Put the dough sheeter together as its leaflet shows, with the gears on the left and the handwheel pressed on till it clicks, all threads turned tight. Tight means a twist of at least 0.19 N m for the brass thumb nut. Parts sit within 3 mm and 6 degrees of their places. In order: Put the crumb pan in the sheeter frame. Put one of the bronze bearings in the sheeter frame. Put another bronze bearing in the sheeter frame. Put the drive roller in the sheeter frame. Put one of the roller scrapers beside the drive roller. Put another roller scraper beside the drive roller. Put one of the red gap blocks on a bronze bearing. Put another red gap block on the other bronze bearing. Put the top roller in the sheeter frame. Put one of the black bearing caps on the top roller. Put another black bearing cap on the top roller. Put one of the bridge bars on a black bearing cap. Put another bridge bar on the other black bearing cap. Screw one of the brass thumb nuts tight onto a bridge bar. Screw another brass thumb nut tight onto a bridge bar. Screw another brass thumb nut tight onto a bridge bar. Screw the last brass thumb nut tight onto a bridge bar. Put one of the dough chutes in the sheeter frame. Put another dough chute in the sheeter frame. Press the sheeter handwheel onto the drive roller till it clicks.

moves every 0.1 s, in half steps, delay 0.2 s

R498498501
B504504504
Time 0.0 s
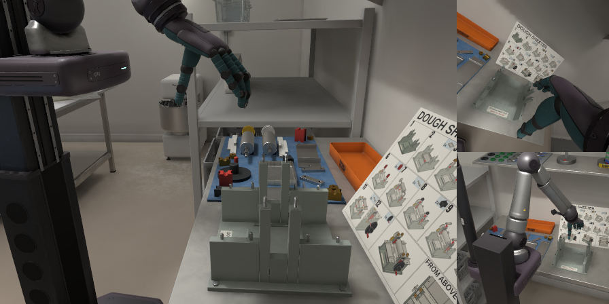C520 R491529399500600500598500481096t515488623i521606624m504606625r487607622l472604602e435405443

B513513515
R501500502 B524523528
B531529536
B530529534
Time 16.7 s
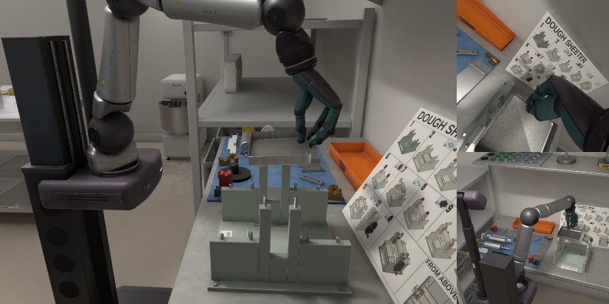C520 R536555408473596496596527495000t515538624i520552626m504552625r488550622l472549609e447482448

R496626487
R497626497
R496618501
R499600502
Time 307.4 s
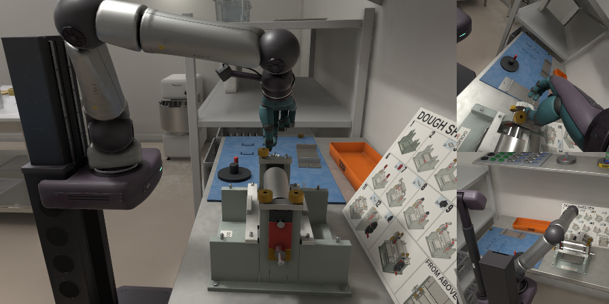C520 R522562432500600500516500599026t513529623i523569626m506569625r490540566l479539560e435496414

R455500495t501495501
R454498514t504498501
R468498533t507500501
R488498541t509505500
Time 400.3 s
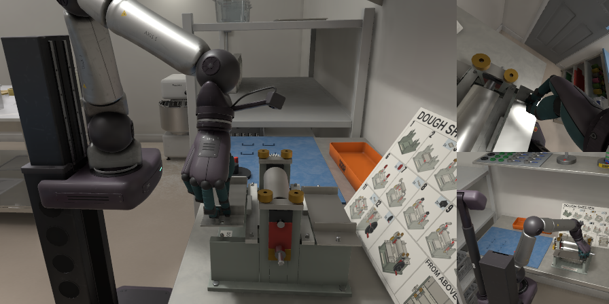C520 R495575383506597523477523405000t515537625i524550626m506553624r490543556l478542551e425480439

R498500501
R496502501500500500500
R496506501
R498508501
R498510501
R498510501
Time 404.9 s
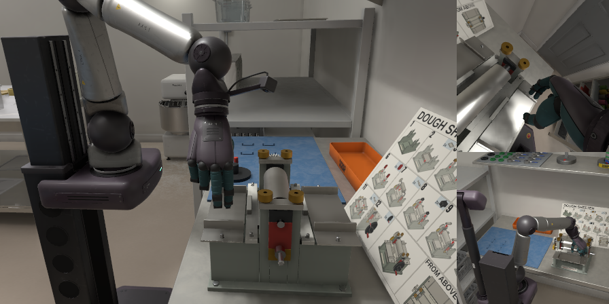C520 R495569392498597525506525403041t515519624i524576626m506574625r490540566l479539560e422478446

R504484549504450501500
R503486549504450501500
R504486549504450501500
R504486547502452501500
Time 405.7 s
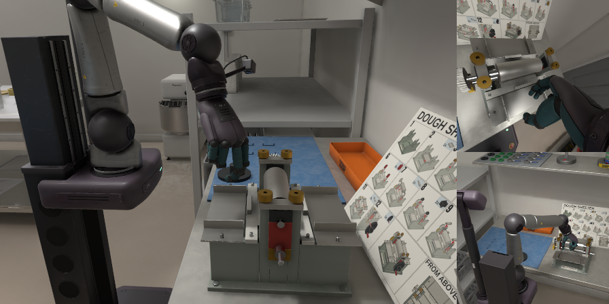C520 R496564409482596523560529425040t515519624i524574626m506574625r490540566l479539560e419475463

R503486549501450502500
R503486549501450502500
R503486549502450499500
R503484549502450499500
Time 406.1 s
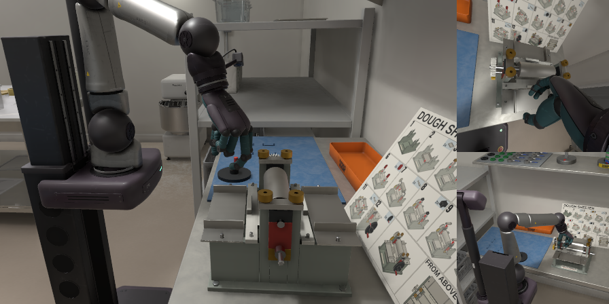C520 R497562417475595517578530446040t515519624i524574626m506574625r490540566l479539560e421475472

R503484549502450499500
R503486549499450498500
R503490549499450498500
R501494550499450498500
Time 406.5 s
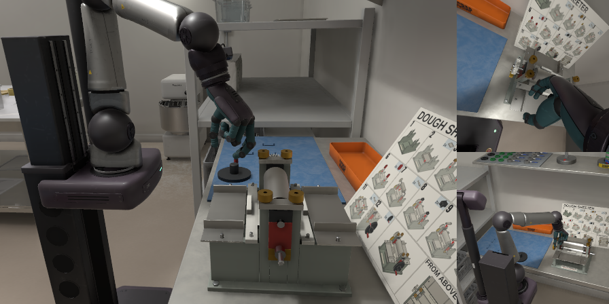C520 R497559425471595509591530471040t515519624i524574626m506574625r490540566l479539560e421476479

R501500550502450499500
R500508548501452498500
R501514550501452498500
R501518550501452498500
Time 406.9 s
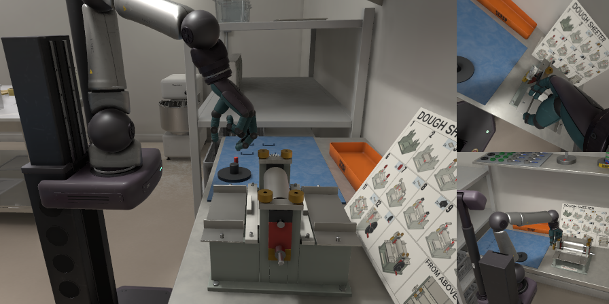C520 R498559433471596501595529494040t515519624i524574626m506574625r490540566l479539560e420476482

R501520550501450498500
R500522548501450498500
R499518538501460498500
R499510523501474498500
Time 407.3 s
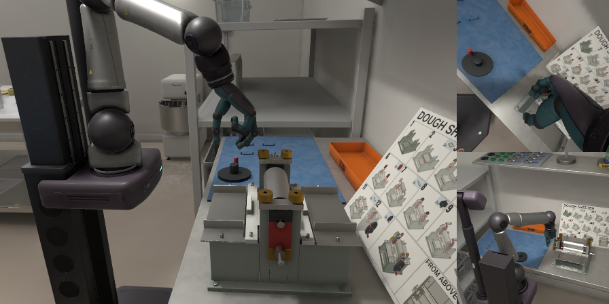C520 R498562442473596493593528525040t515519624i524574626m506574625r490540566l479539560e418476481

R499504511
hold
hold
hold
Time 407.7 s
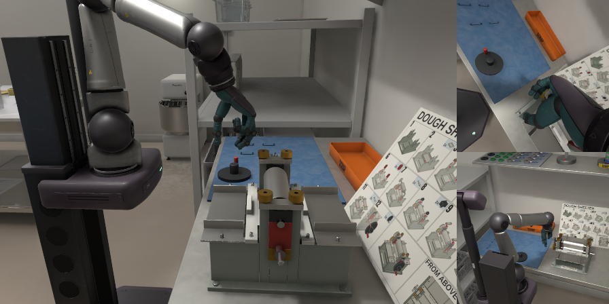C520 R498564445475596490589527536040t515519624i524574626m506574625r490540566l479539560e418476480

R500506515502484499500
R499512532501468498500
R499518544501456498500
R499520546503452495500
R500520548503452495500
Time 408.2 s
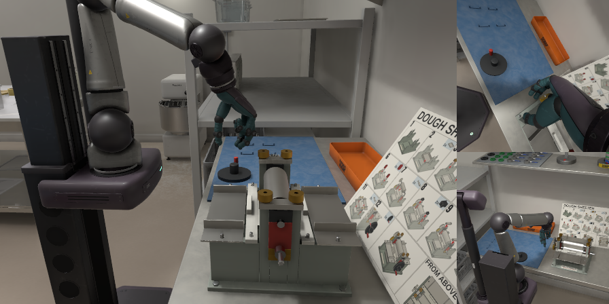C520 R499565449477597487584526548040t515519624i524574626m506574625r490540566l479539560e418476479

R499520546505452494500
R498520549505450496500
R498520547505450496500
R499520546505450496500
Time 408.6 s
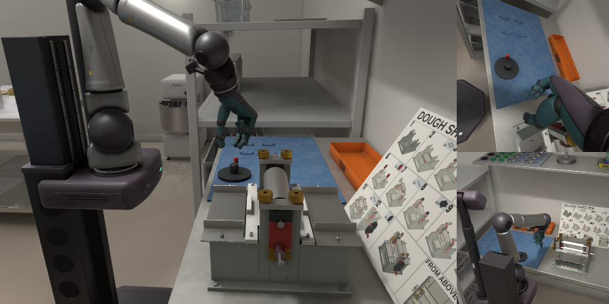C520 R499569457484597483568523570040t515519624i524574626m506574625r490540566l479539560e418475475

R499520546505452496500
R499520546507452496500
R499520546507452496500e521502439
R499520546508450498500e525504430
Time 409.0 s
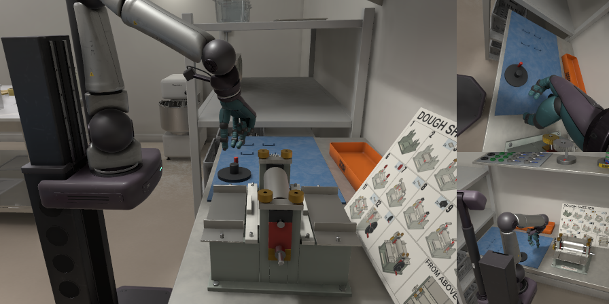C520 R499572464490598482548520585040t515519624i524574626m506574625r490540566l479539560e419475470

R501520546508452498500
R501520546510450497500
R499520546510452497500
R499520544510450499500
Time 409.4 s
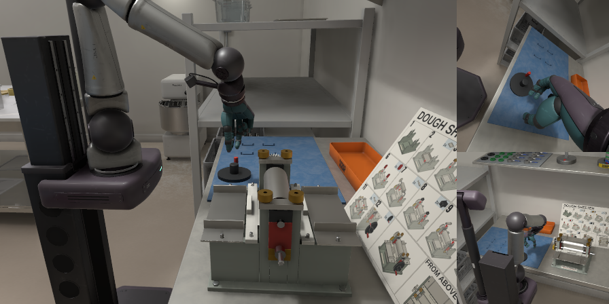C520 R500576472496599485523516596040t515519624i524574626m506574625r490540566l479539560e423475459

R499518544510452499500
R501520544511452501500
R501520546509452501500
R501520546509452503500
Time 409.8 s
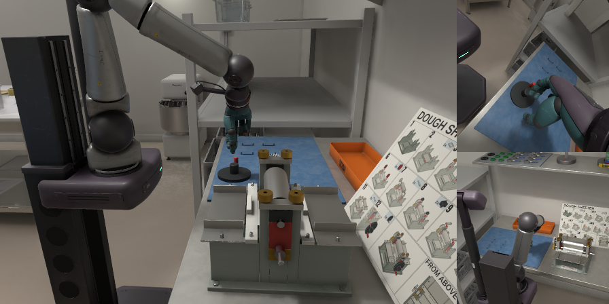C520 R500580480501600490491510599040t515519624i524574626m506574625r490540566l479539560e433479444

R501522546509452503500
R501530544511454503500
R500536540509458503500
R501538529507468502500
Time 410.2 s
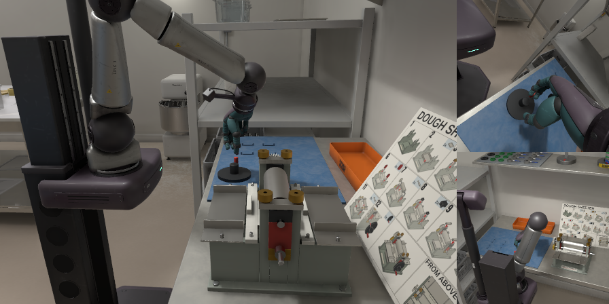C520 R501584488501600496464504593040t515519624i524574626m506574625r490540566l479539560e445485436

R500534519505478503500
R499522509
R499512502502494499500
hold
